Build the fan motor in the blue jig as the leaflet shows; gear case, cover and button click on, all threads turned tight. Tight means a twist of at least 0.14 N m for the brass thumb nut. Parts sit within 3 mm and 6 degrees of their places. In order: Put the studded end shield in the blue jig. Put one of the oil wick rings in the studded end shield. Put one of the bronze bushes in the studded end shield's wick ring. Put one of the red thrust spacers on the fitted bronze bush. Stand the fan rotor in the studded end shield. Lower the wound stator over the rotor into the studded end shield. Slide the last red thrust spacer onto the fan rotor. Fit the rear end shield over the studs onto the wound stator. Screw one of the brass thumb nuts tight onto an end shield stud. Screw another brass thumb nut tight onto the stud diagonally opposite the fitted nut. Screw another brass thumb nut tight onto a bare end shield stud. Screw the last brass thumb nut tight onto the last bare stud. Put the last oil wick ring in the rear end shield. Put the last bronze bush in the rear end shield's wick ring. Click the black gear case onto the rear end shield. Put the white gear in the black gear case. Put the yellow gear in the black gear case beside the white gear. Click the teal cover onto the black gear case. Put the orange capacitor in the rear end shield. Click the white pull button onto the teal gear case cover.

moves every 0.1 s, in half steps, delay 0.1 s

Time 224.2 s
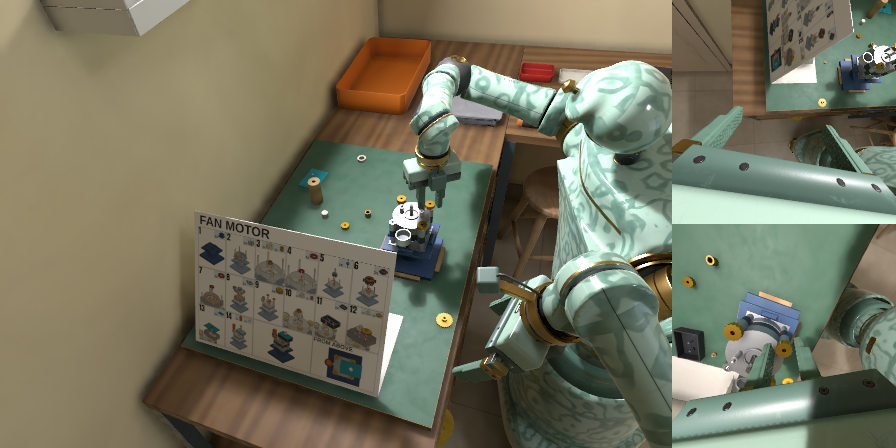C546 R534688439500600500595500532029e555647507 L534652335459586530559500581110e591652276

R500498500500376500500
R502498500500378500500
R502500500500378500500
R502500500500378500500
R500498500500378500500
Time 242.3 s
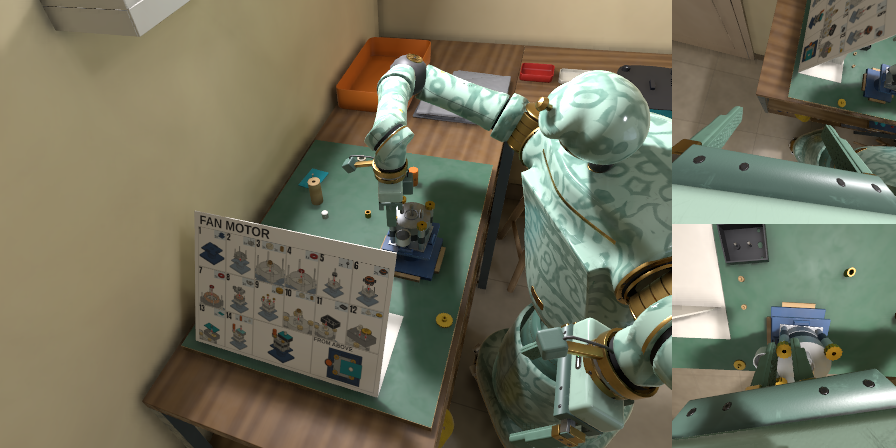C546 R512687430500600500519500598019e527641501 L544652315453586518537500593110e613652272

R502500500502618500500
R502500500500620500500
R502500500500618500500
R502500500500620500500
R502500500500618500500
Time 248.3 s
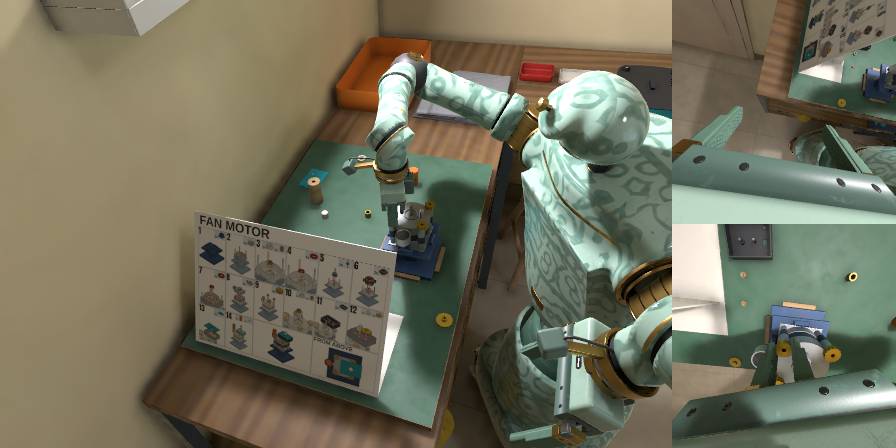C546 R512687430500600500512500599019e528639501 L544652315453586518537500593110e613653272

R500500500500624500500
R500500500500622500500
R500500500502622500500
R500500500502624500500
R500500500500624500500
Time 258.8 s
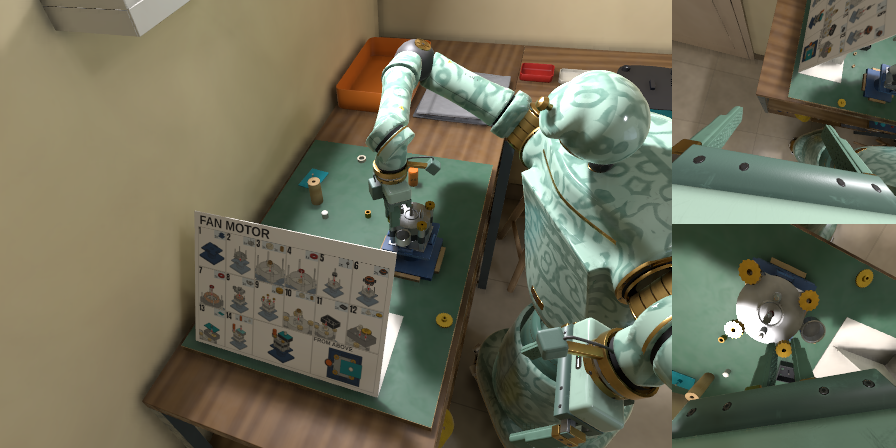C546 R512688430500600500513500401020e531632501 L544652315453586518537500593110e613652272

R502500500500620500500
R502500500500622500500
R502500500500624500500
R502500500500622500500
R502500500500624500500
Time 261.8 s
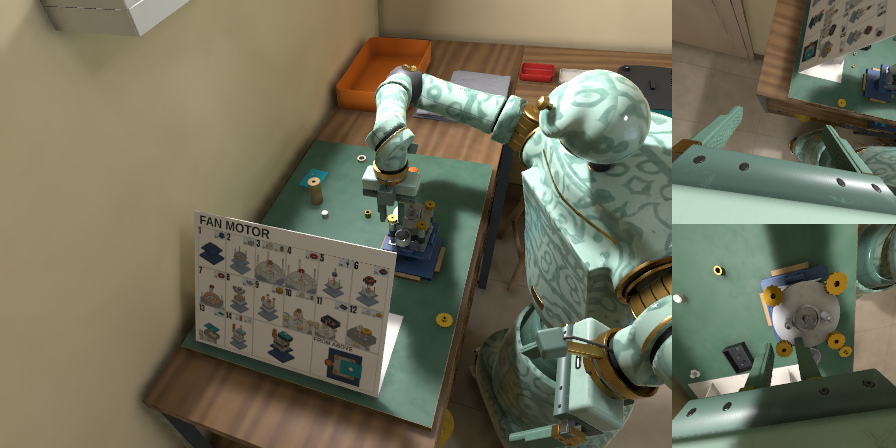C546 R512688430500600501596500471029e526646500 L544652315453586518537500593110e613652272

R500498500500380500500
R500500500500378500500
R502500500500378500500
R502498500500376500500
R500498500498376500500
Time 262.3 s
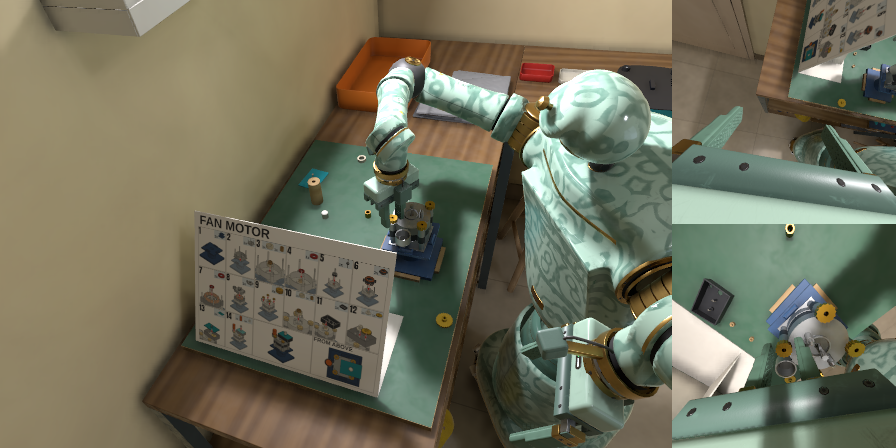C546 R512688430500600501574499568029e527641501 L544652315453586518537500593110e614652272

R500498500498378500500
R500500502500378500500
R502498500500376500500
R502498500500376500500
R502498500500378500500
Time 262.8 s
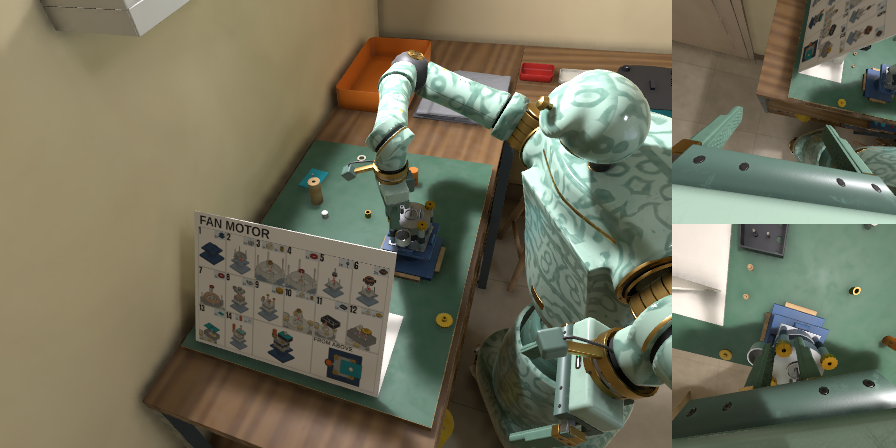C546 R512688430500600500472500596029e528638501 L544652315453586518537500593110e613652272

R500500500500378500500
R500500500500376500500
R502500500498376500500
R502498500498376500500
R502498500500378500500
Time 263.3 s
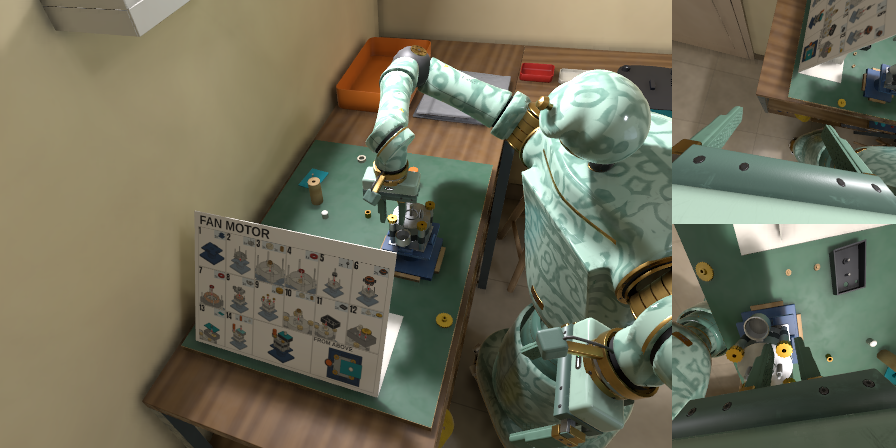C546 R512688430500600500402500518029e529635501 L544652315453586518537500593110e613652272

R500500500500376500500
R500500502500376500500
R500498502500378500500
R502498500500376500500
R502498500500376500500
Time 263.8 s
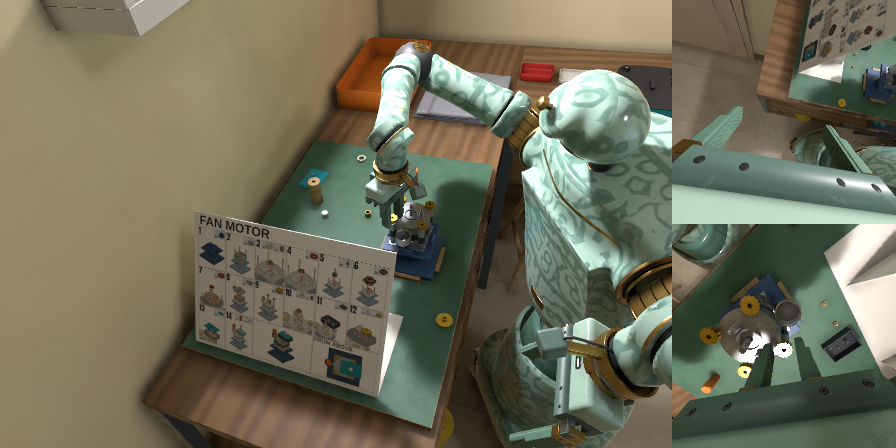C546 R512688430500600500440500420029e530633501 L544652315453586518537500593110e613652272

R500498500500376500500
R500500500500384500500
R502500500500426500500
R502498500500472500500
hold
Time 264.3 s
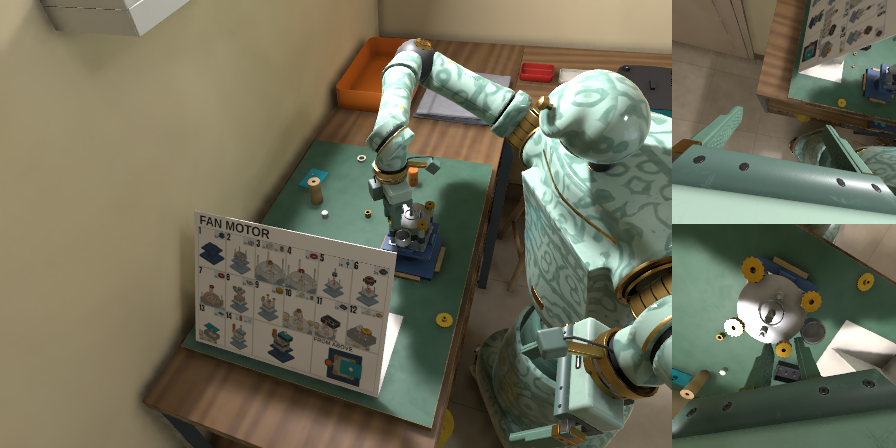C546 R512688430500600500534500406029e531631500 L544652315453586518537500593110e613652272

hold
R500500500502520500470
R500502500502544500500
R502502500500578500500
R502502500500606500500e500502502
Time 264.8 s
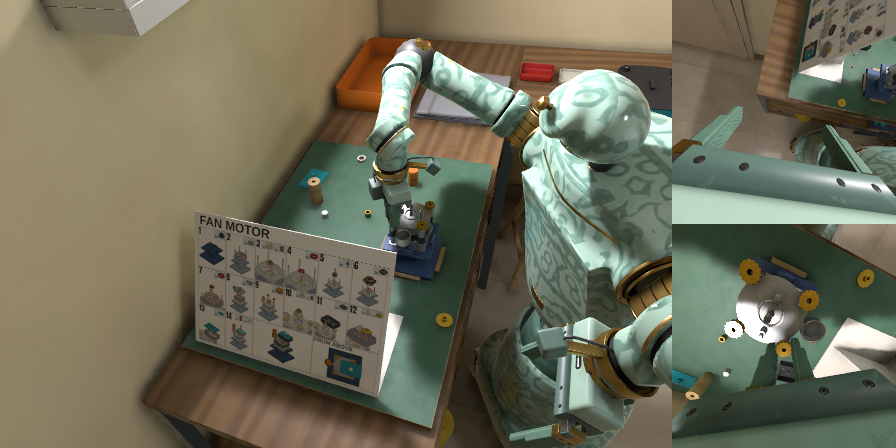C546 R512688430500600501520501402020e531631500 L544652315453586518537500593110e613652272

R502502500500622500500
R502502500500624500500
R502502500500624500500
R502502500500624500500
R502502500500626500500
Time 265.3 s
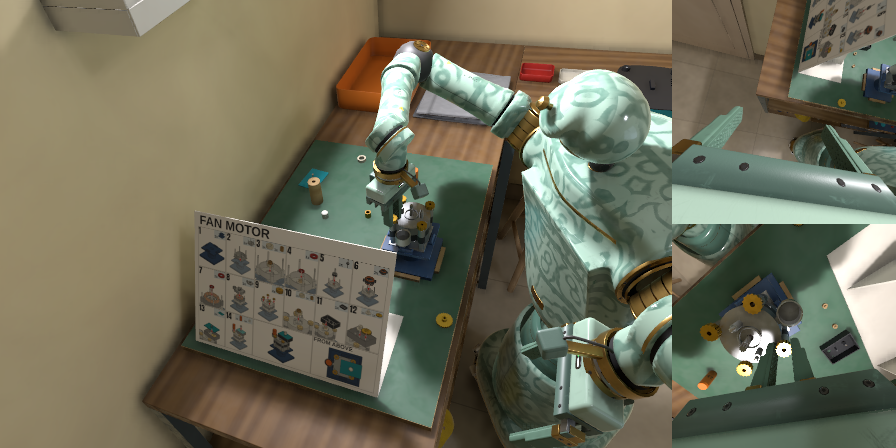C546 R512688430501600501419501441019e530633500 L544652315453586518537500593110e613652272

R502502500500624500500
R502502500500624500500
R502502500500624500500
R502502500500624500500
R500502500500624500500
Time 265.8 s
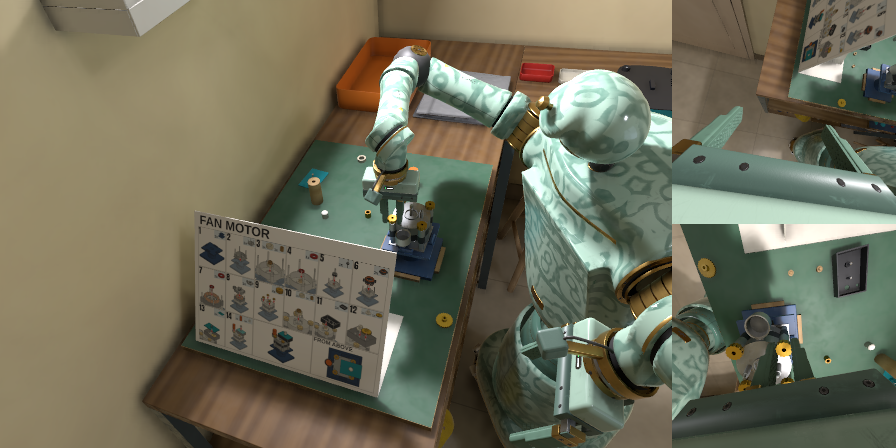C546 R512688430501600500406501535019e529635501 L544652315453586518537500593110e614652272

R500502500500624500500
R500502500502626500500
R500502500502624500500e496508499
R500502500500626500500
R500502500500624500500
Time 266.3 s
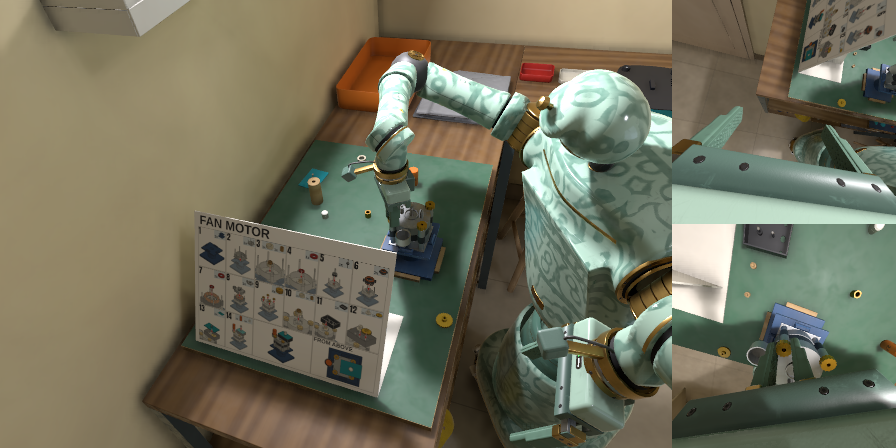C546 R512688430500600500500500600019e528639501 L544652315453586518537500593110e613652272

R500502500500626500500
R500502500500624500500
R502502500502624500500
R502502500502624500500
R502502500500626500500
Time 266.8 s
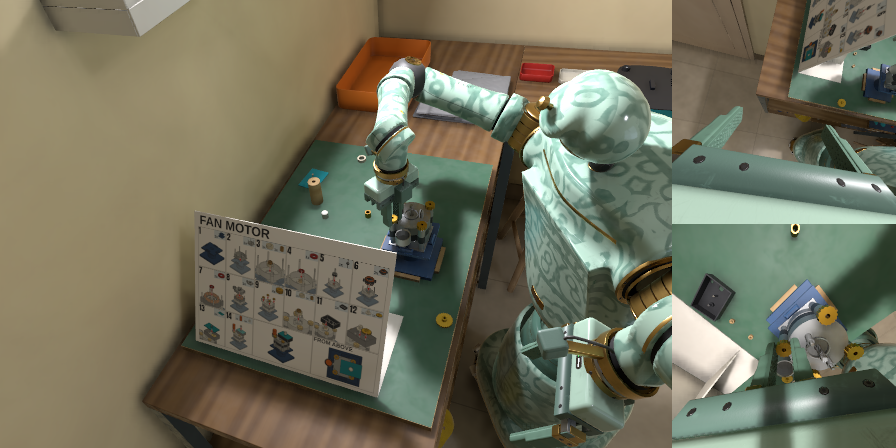C546 R512688430500600500584500554019e527642501 L544652315453586518537500593110e614652272

R502502500500626500500
R502502500500616500500
R502502500500576500500
R502502500500530500500
R502502500500506500500
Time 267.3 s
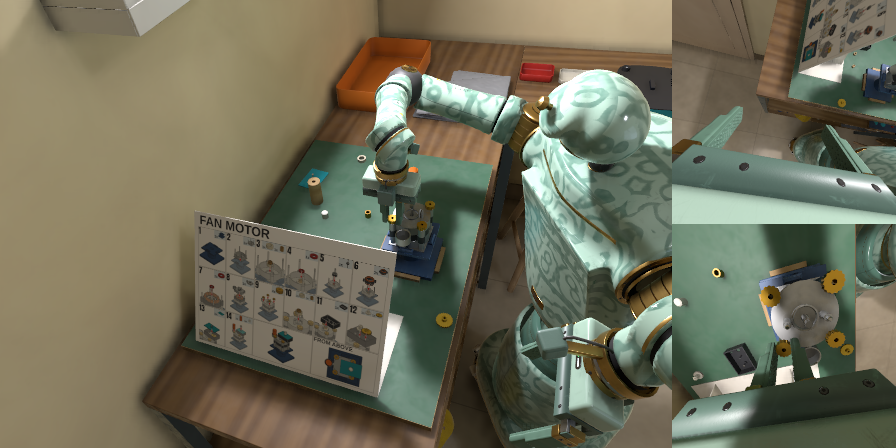C546 R512688430500600500592500460019e525647500 L544652315453586518537500593110e613652272

hold
R502502500500496500510
R502500500500480500500
R500500500500458500500
R500498500500424500500
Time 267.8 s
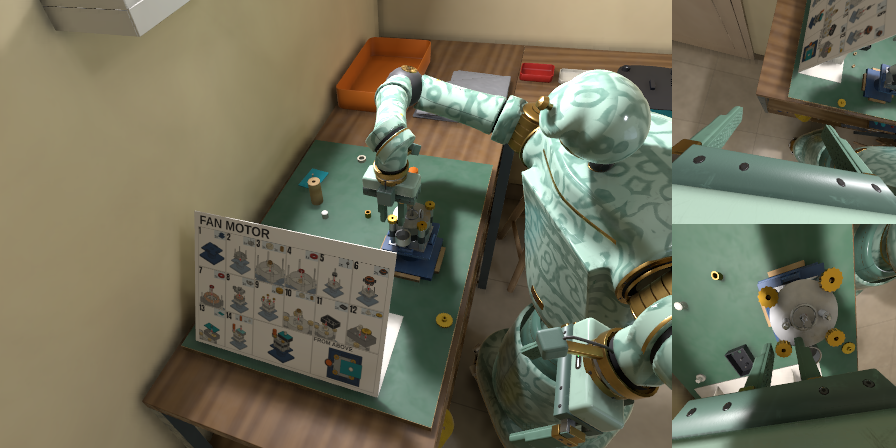C546 R512688430500600501594500466029e525646500 L544652315453586518537500593110e613652272

R502498500500394500500
R502498500500380500500
R500500500500376500500
R500500500500376500500
R500500502500376500500
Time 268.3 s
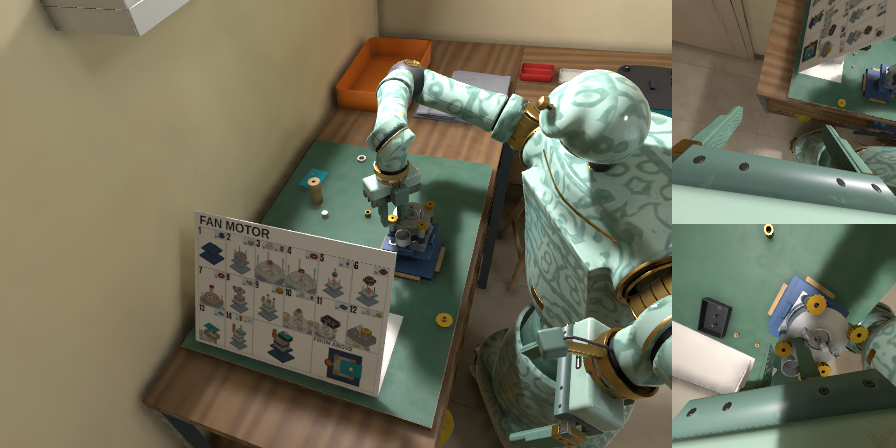C546 R512688430500600501587500549029e527643501 L544652315453586518537500593110e613652272

R502498500498376500500
R502498500498376500500
R502498500500376500500
R500498500500376500500
R500500500500376500500
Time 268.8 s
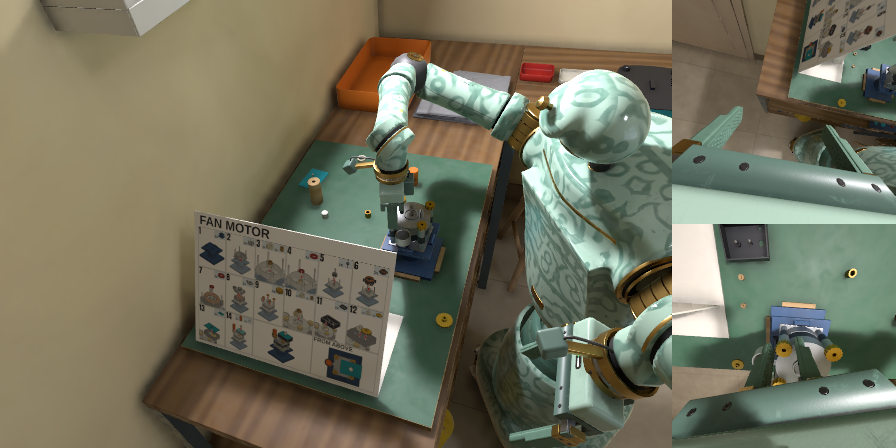C546 R512688430500600500483500599029e528638501 L544652315453586518537500593110e613652272

R502500500500378500500
R502500500500378500500
R502498500500376500500
R500498500500376500500
R500498502500378500500
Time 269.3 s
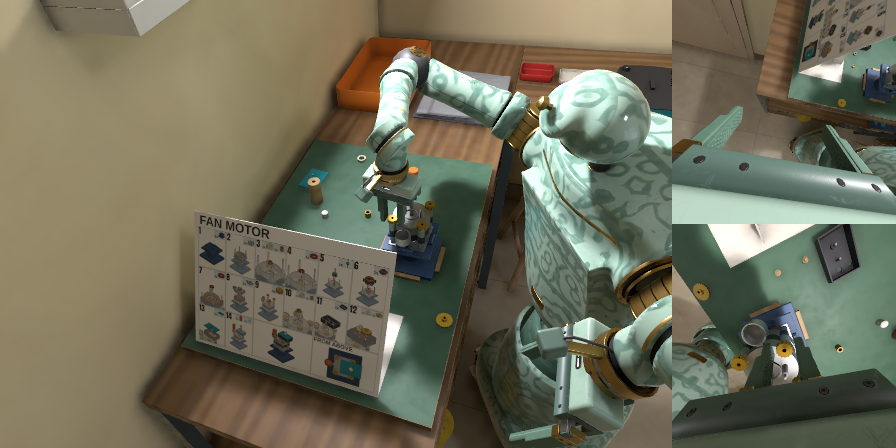C546 R512688430500600500408500539029e529636501 L544652315453586518537500593110e613652272

R500498502498378500500
R502500500500376498500
R502500500500378500500
R500498500500376500500
R502498502500376500500
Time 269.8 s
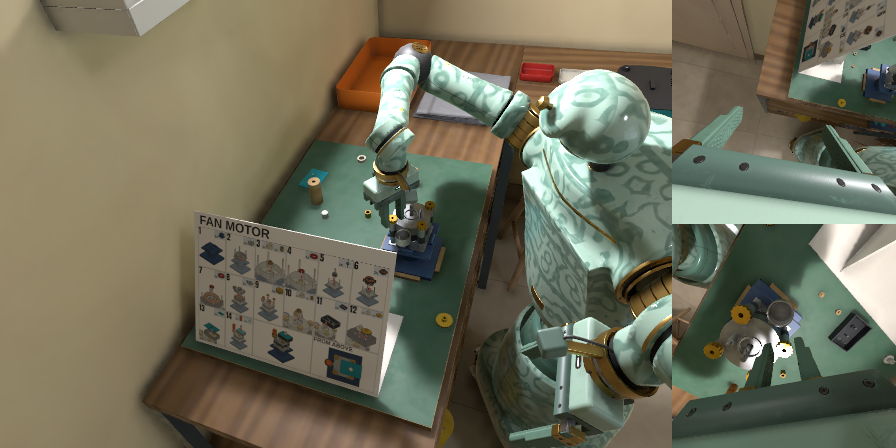C546 R512688430500600500431500428029e530633501 L544652315453586518537500593110e613652272

R502500500500376500500
R500500500500376500500
R500498500500384500500
R502498500500426500500
hold
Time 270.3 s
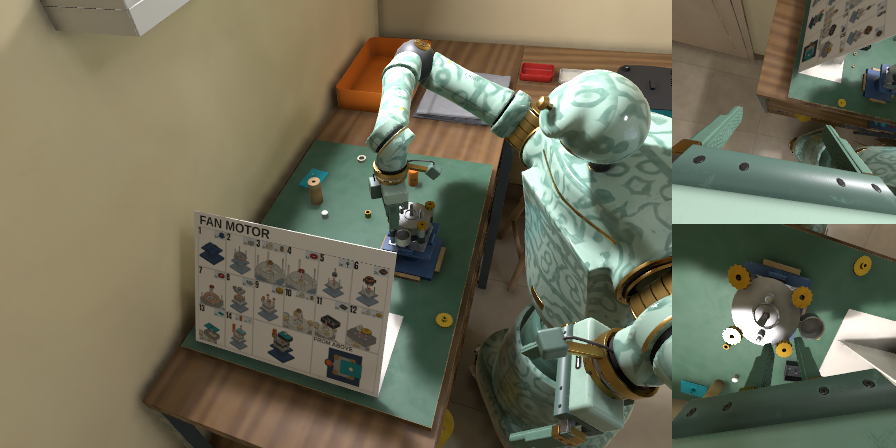C546 R512688430500600500529500404029e531631500 L544652315453586518537500593110e613652272

hold
hold
R500500500500516500471
R500500500500536500500
R500500500500570500500e500498498
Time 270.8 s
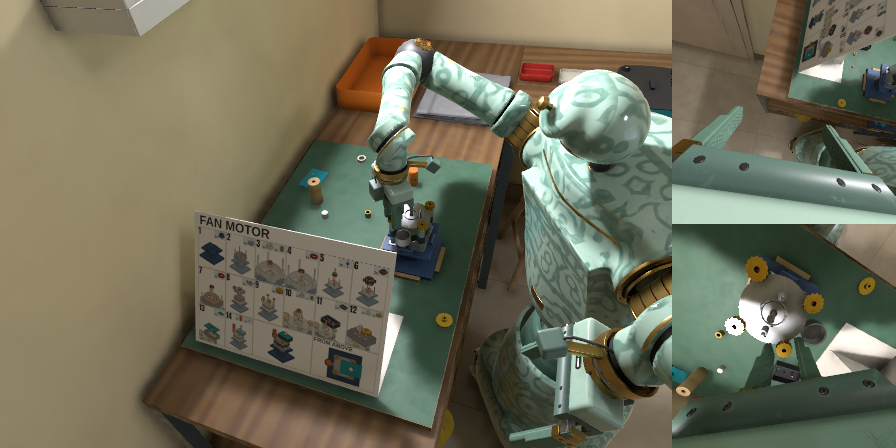C546 R512688430500600501531501405029e531631500 L544652315453586518537500593110e613652272

R500500500500600500500
R502500500500616500500
R502500500500618500500
R502500500500620500500
R502500500500620500500
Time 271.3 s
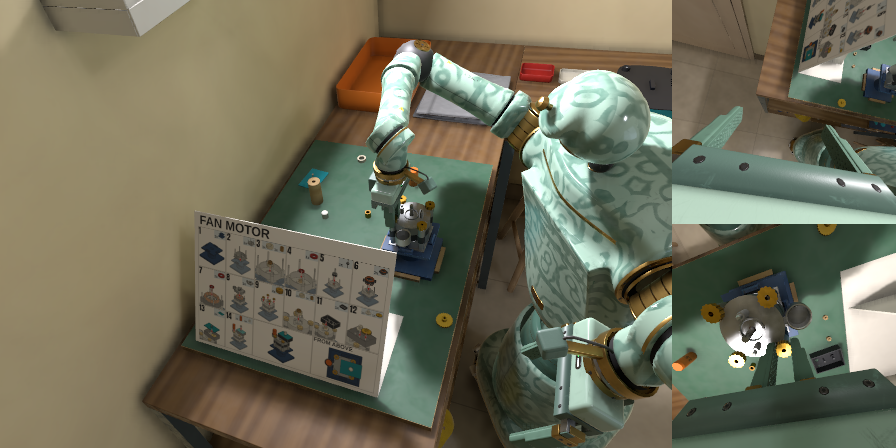C546 R512688430500600501449501414019e531632500 L544652315453586518537500593110e613652272

R500500500500618500500
R500500500500620500500
R500500500500620500500
R500500500500618500500
R500500500500618500500
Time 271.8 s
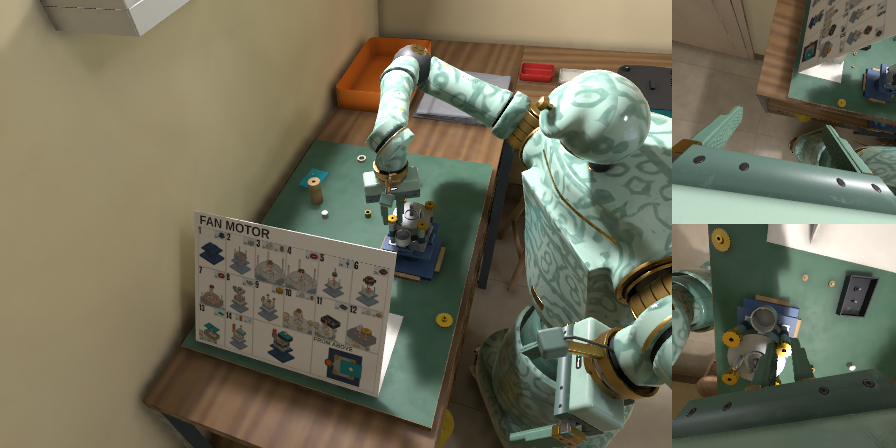C546 R512688430500600500400500504019e529635501 L544652315453586518537500593110e613652272

R500500500500618502500
R500500500500618502500e499506504
R500500500500620500500
R500500500500618500500
R500500500500620500500
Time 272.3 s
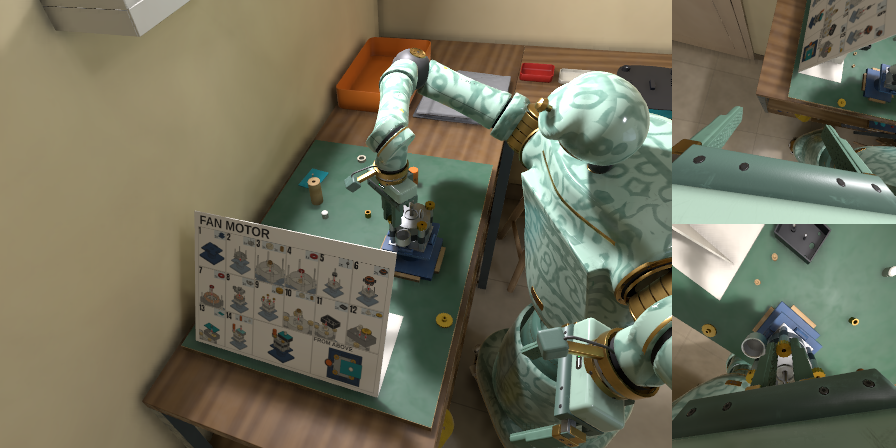C546 R512688430500600500455500589019e529637501 L544652315453586518537500593110e613653272

R500500500500620500500
R500500500500620500500
R500500500500618500500
R500500500500610500500
R500500500500572500500
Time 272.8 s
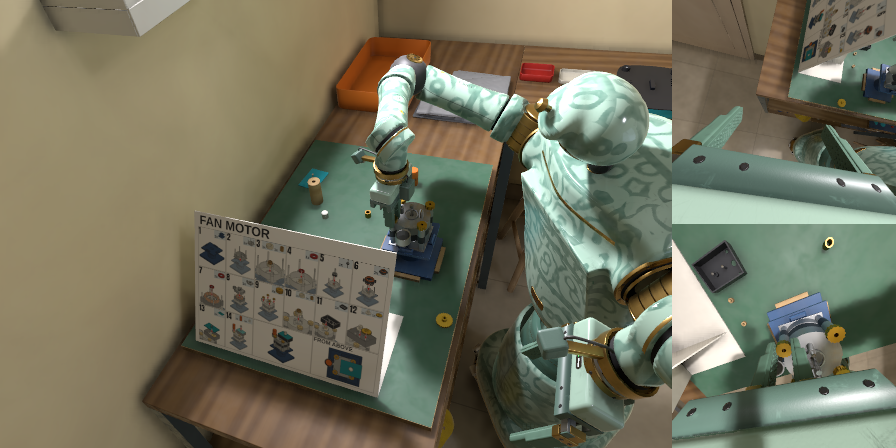C546 R512688430500600500556500583019e527641501 L544652315453586518537500593110e613653272

hold
hold
hold
R500500500500548500500
R500500500502586500500
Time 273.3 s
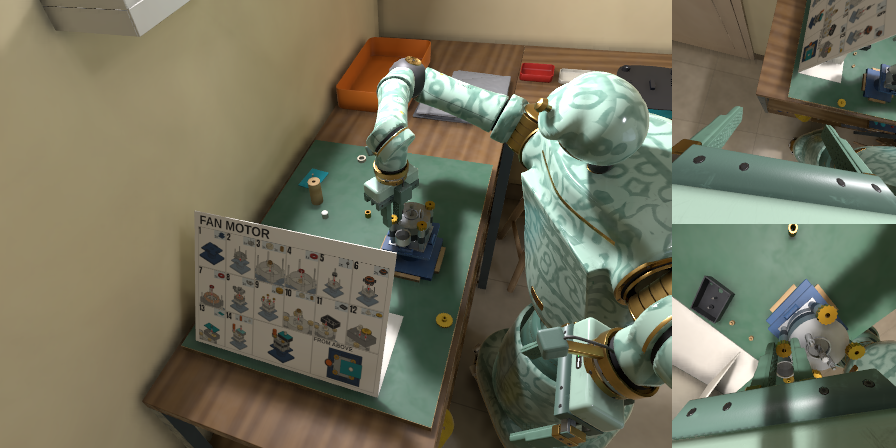C546 R512688430500600500579500561019e527642501 L544652315453586518537500593110e613653272

R500500500500568500500
R500500500500530500500
hold
hold
R500500500500502500511
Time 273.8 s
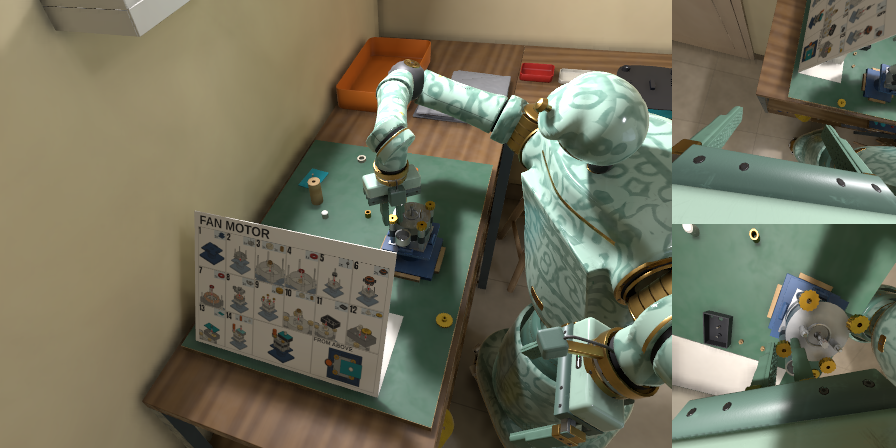C546 R512688430500600501597500524019e526643501 L544652315453586518537500593110e613653272

hold
hold
R502498500
R502496500
R502484500
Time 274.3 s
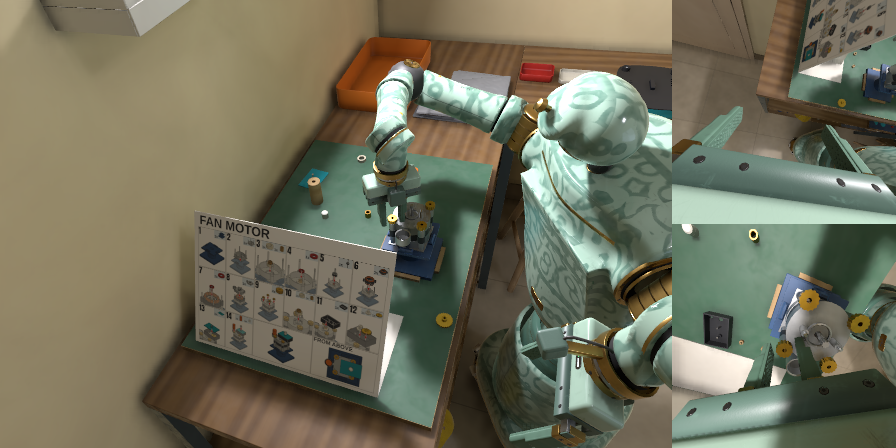C546 R512688430500600501597500523030e526644501 L544652315453586518537500593110e613653272

R502470500
R502456500
R502450500
R500466500
R500486500
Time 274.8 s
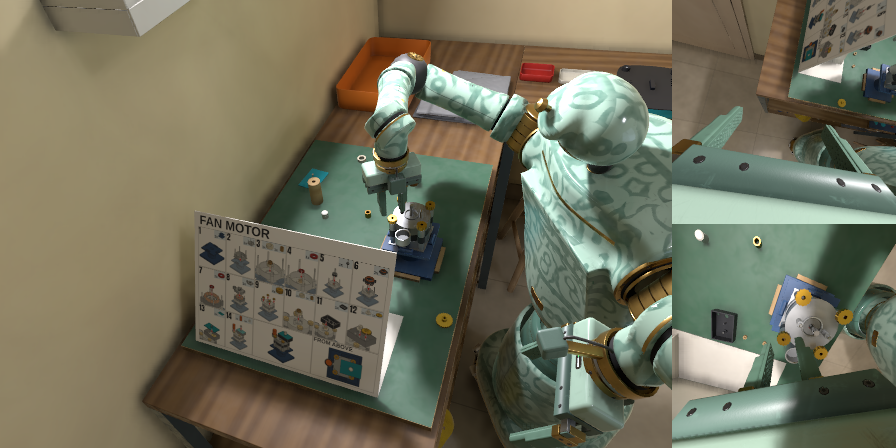C546 R512679430500600500597500523030e527639500 L544652315453586518537500593110e613653272

hold
hold
R499494520500500500511
R495490546500504500500
R489500575500512500500
R486514597500520500500
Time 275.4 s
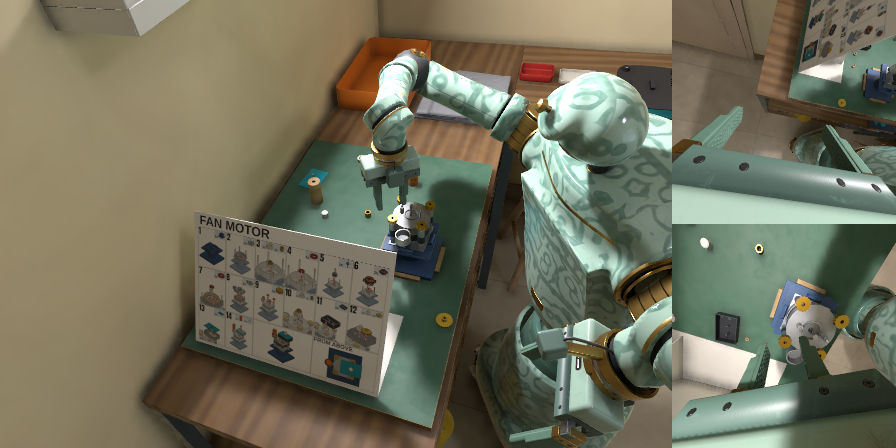C546 R511677436500600500598500521041e531638507 L544652315453586518537500593110e613653272

R484524607500526500500
R484528607500530500500
R485532605502532500500
R485534603502532500500
R485534605502532500500e556526557
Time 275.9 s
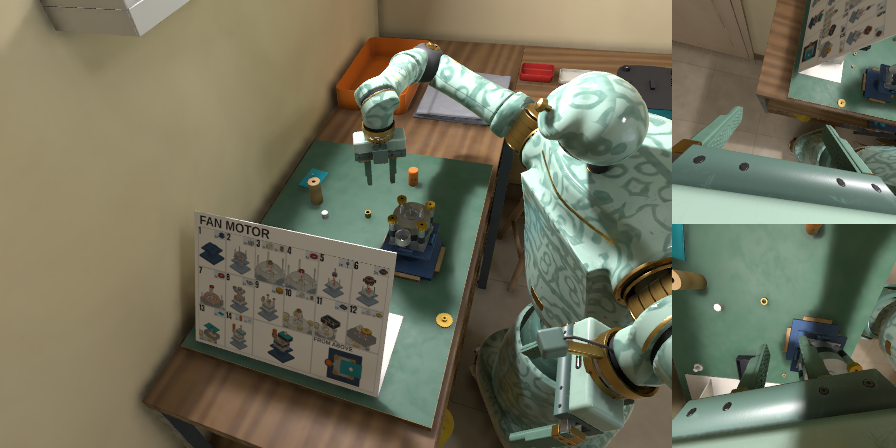C546 R507685463500600500600500496041e544646526 L544652315453586519537500593110e613653272

R485536605502532500500e557524551
R487536603502532500500
R485538603500534500500
R483538601500532500500
R485540603502532500500
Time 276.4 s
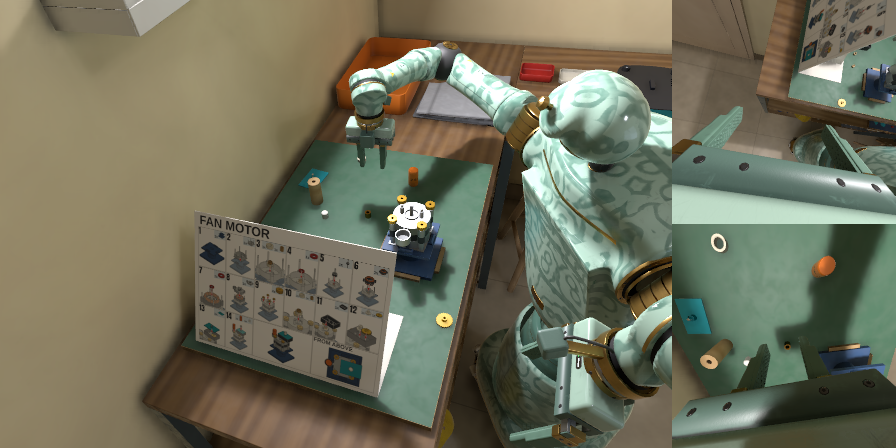C546 R503693488500600500595500470041e556652536 L544652315453586518537500593110e613652272

R485540601502532500500
R485540601502532500500
R485542601502532500500
R486544599502528500500
R485542591502522502500
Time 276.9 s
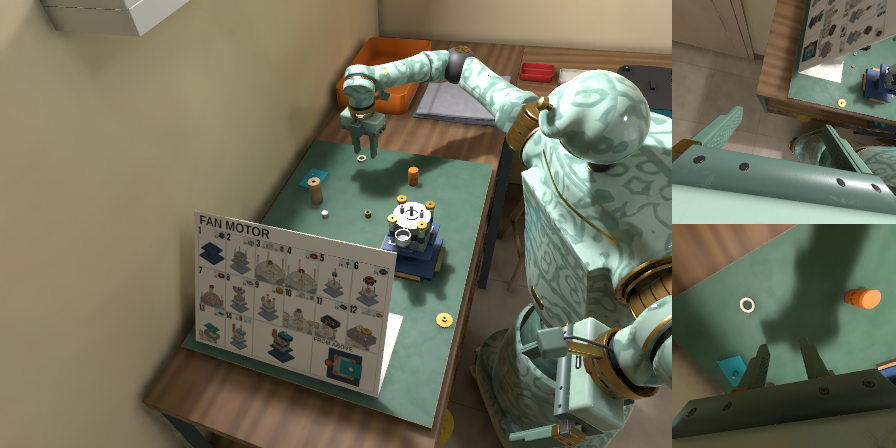C546 R498705516501600500581499442041e566660542 L544652315453586518537500593110e613652272

R486540579502514502500
R493534549
R497528524
R497514506
R500506500500500500500
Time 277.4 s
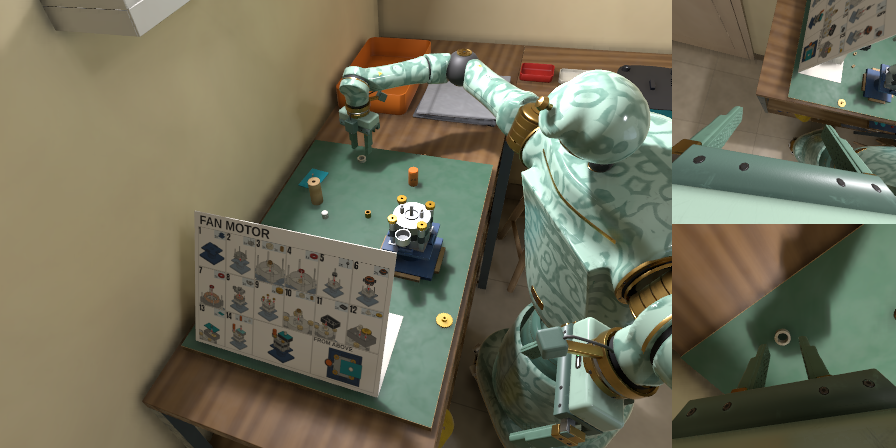C546 R496715531500600500576500435041e568661542 L544652315453586518537500593110e613652272

R500500498
hold
hold
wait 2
R500514500
R498530500
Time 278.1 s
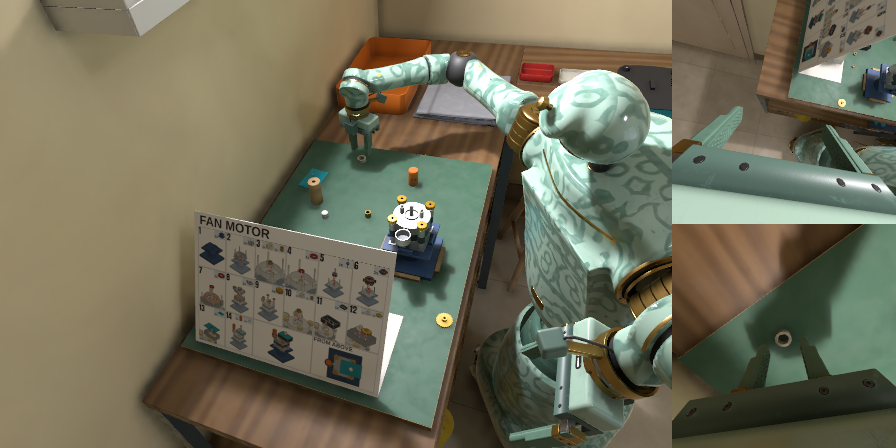C546 R496715530500600500576500435041e568661542 L544652315453586518537500593110e613652272

R498538502
R498532500
R500518500
hold
hold
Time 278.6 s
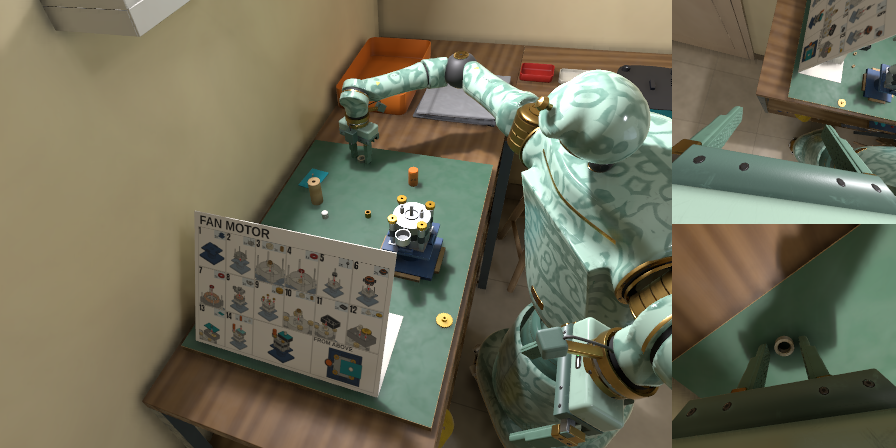C546 R495722530500600500576500435041e567663542 L544652315453586518537500593110e613652272

hold
R500498500500500500497
R500498500500500500497
R502498500500500500497
hold
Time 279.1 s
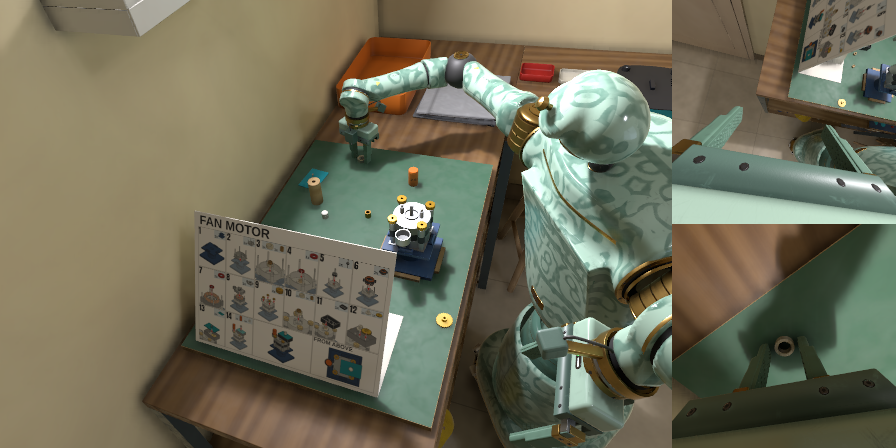C546 R495722531500600500576500435035e567663542 L544652315453586518537500593110e613652272

R500500500500500502497
R500500500
R502500500500500500497
hold
R500498500500500500497
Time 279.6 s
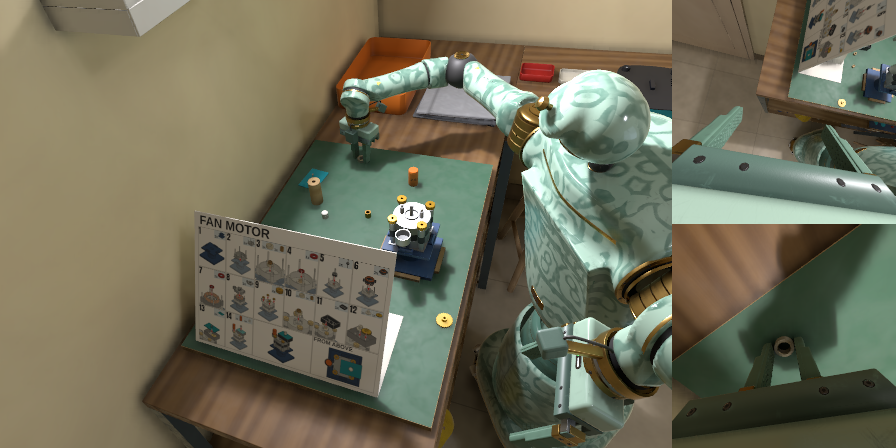C546 R495722531500600500576500435029e567663542 L544652315453586518537500593110e613652272

hold
R500498500500500500497
hold
R502500500500500500497
hold
R502492498500500500497
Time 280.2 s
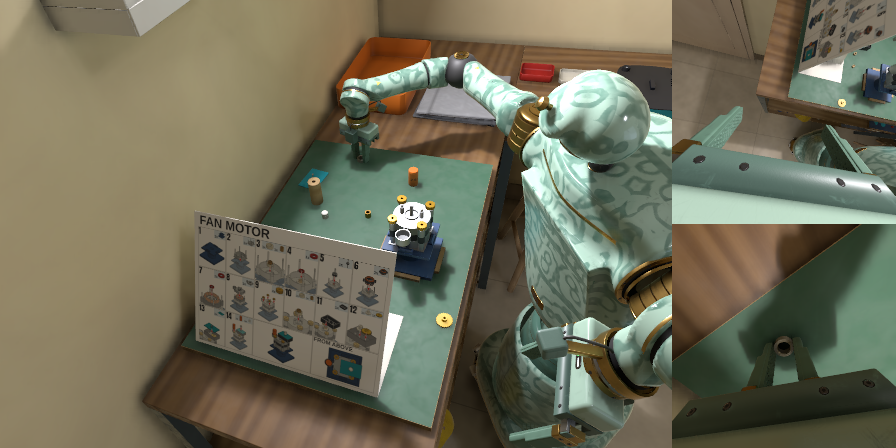C546 R495722531500600500576500435025e567663542 L544652315453586518537500593110e613652272

R503478494500500500497
R505464477500498500497
R513456451500492500497
R521450426500480500497
R527446409500466500497
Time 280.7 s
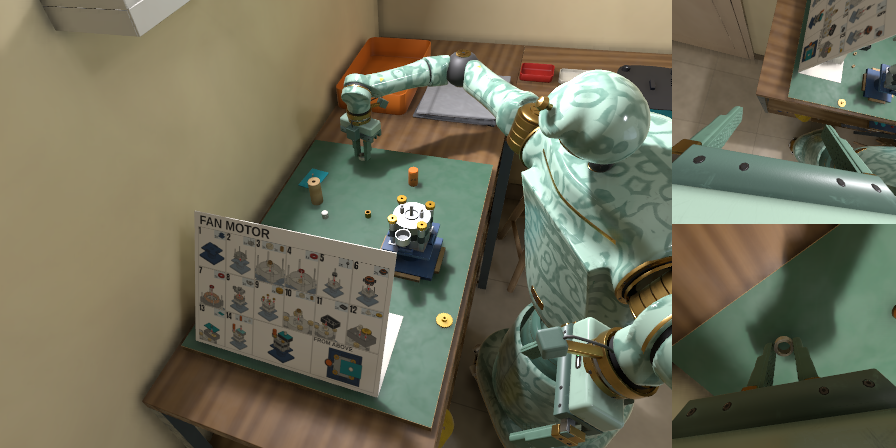C546 R497715524500600500579500438025e568662542 L544652315453586518537500593110e613652272

R529444399500456500497e486482496
R531444395500452498497e479476493
R531444395500450498497e470474485
R531446395498450498497e464474483
R530446393498448498497e457468478
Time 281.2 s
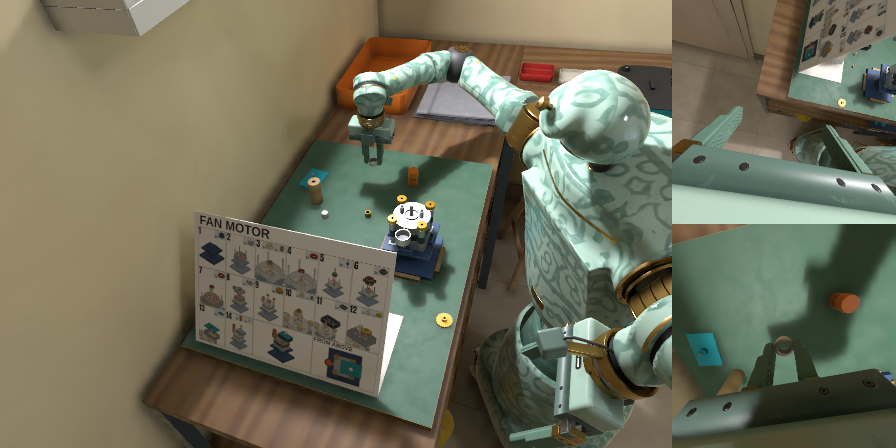C546 R505701498499600501596501473025e564657541 L544652315453586518537500593110e613652272

R530448393498448500497
R530448393498448500497
R532450393500448500497
R532450391500450498497
R530452391498450498500
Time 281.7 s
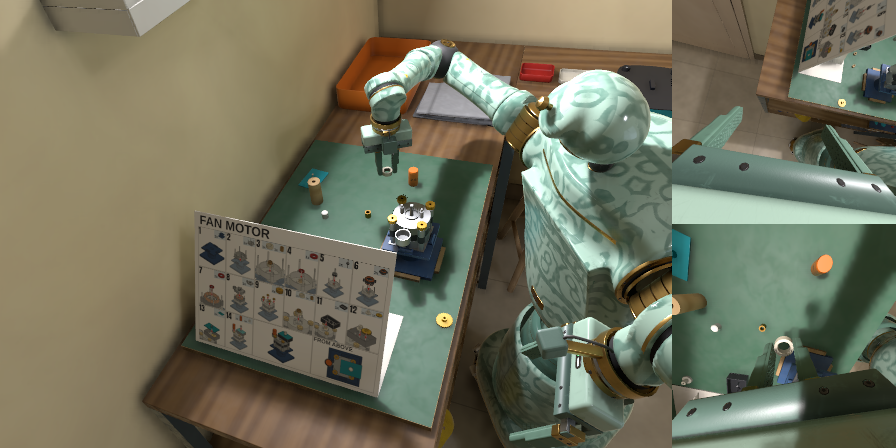C546 R514686468499600502597500523025e549646530 L544652315453586518537500593110e613652272

R530454391498450500500
R532458391498450500500e446454425
R532464393498458500500
R527472401498470500500
R521488424498482500500
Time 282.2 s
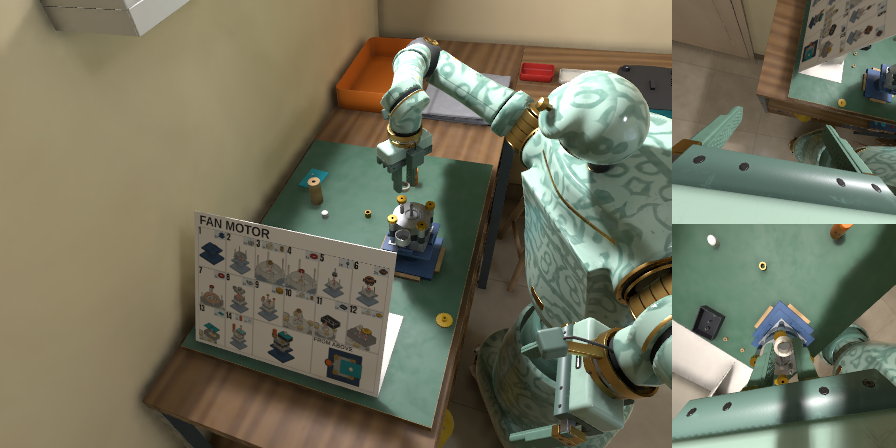C546 R521677441499600501582500557025e535636511 L544652315453586518537500593110e613652272

R515506454
R507512479498498500497
R503508492498500500497
R502502498498500500497
R502500500500500500497
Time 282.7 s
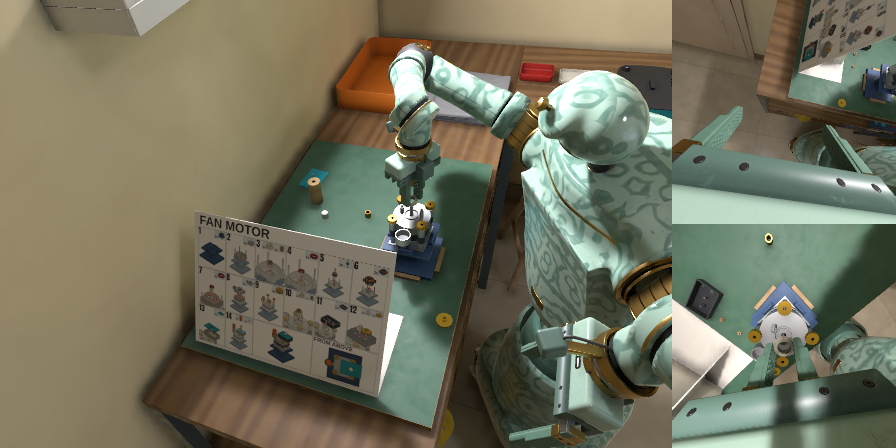C546 R523678435499600500580500560025e532636506 L544652315453586518537500593110e613652272

R500498500500500500497
R500498500500500500497
R500498500500500500497
R502500500500500500497
R502500500500500500497
R500500500500500500497
R500498500500500500497
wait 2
R500518500500500500497
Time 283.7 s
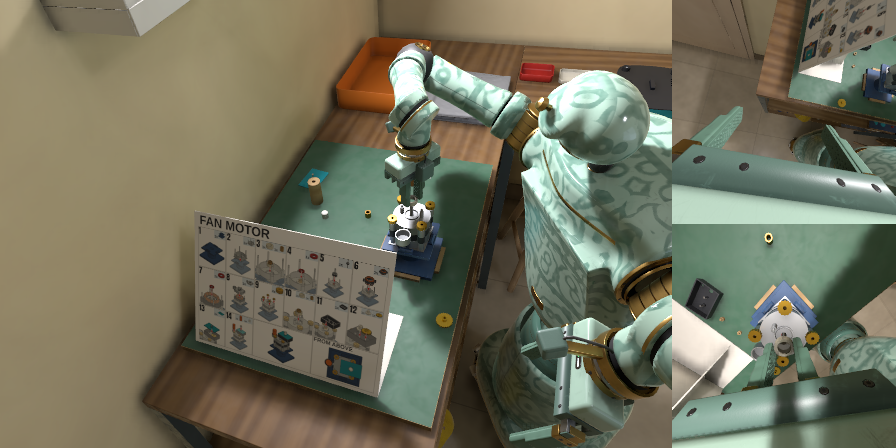C546 R523678435499600501580500560025e532636506 L544652315453586518537500593110e613653272

R500534498500500500497
R500540498
R500534498
R502526498500500502497
R502516500500500502497
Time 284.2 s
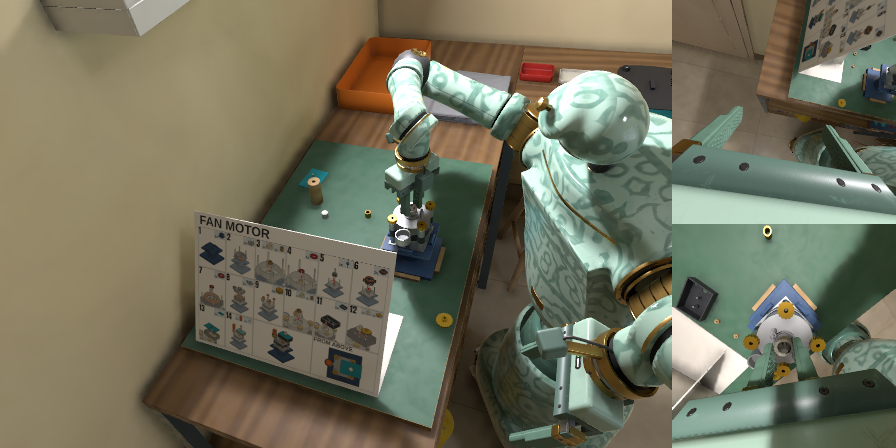C546 R523685435499600501580500560025e530640506 L544652315453586518537500593110e613653272

hold
hold
R500500500
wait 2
R500500500500500500510
hold
